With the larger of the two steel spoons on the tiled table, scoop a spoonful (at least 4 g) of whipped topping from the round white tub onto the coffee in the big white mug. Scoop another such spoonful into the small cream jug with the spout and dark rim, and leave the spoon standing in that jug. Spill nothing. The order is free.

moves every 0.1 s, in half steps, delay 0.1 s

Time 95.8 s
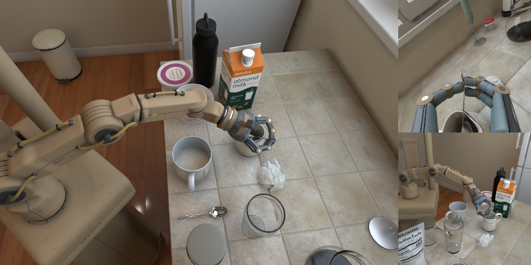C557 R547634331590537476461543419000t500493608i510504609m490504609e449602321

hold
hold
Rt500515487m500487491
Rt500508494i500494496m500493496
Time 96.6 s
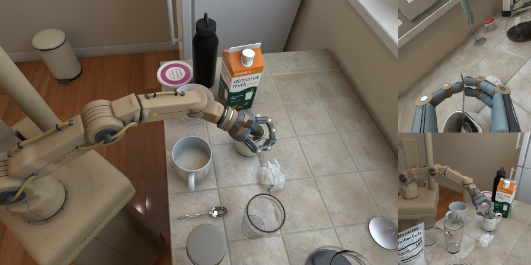C557 R547634331590537476461543419000t500491609i510506610m490506609e449602321

Rt500497500i500504500m500504500
Rt500491500i500509500m500509500
Rt500488500i500512500m500512500
Rt500491500
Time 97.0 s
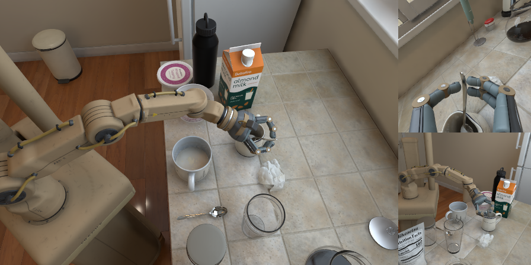C557 R547634331590537476461543418016t500483609i510514610m490513609e449602321

Rt500496500
hold
hold
hold
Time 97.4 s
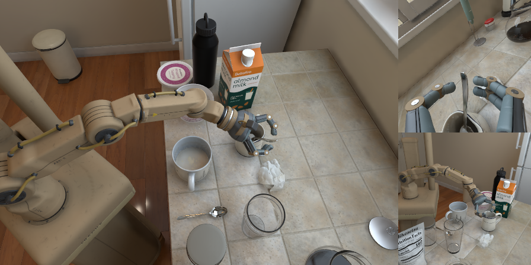C557 R547634331590537476461543418026t500479609i510519610m490519609e449602321

Rt500501500
R480492502t500496500i500505500m500505500
R451480510t500490500i500510500m500510500
R427460516
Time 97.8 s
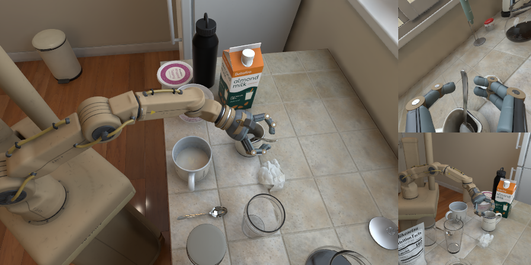C557 R542632333590537476461543418034t500476609i510523610m490523610e446595322

R417444516i500506499
R421428516
R431414515
R453432510i500501500
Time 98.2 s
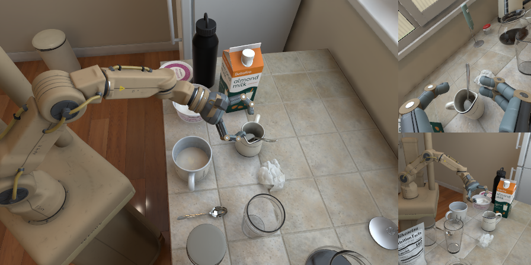C557 R526617337590537477461543418045t500469609i510529609m490529610e433579321

R480470502
R498494496
hold
hold
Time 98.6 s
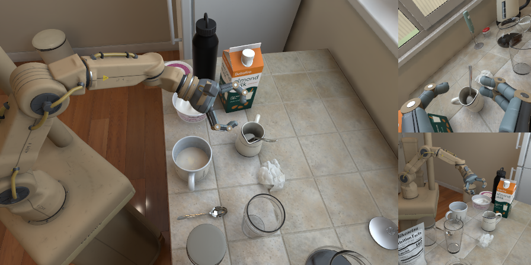C557 R523613338590537476461543418046t500469609i510530609m490529610e431577320

hold
hold
R500498498
hold
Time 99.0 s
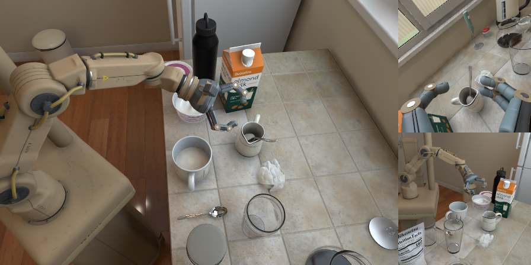C557 R523613338590537476461543419046t500469609i510530609m490529610e431577320

hold
R500500498
hold
hold
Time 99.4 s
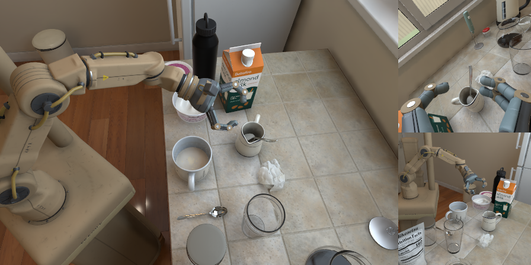C557 R523613338590537476461543418046t500469609i510530609m490529610e431577320

hold
hold
hold
hold
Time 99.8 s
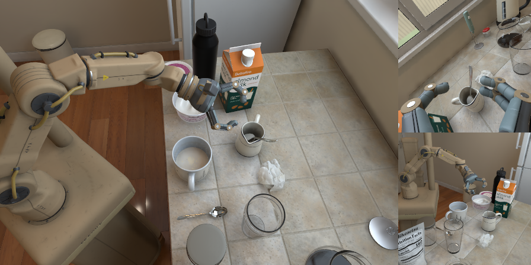C557 R523613338590537476461543418046t500469609i510530609m490529610e431577320

hold
hold
hold
hold
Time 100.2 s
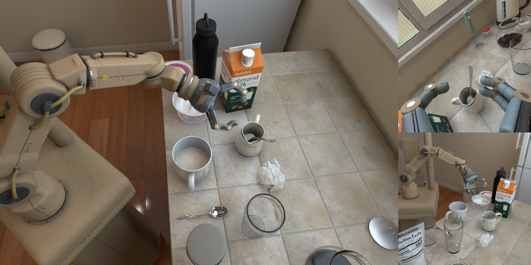C557 R523613338590537476461543418046t500469609i510530609m490529610e431577320

hold
hold
hold
hold
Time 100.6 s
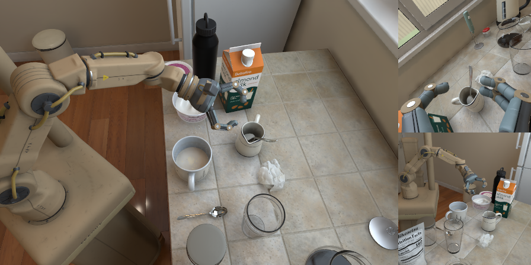C557 R523613338590537476461543418046t500469609i510530609m490529610e431577320

done
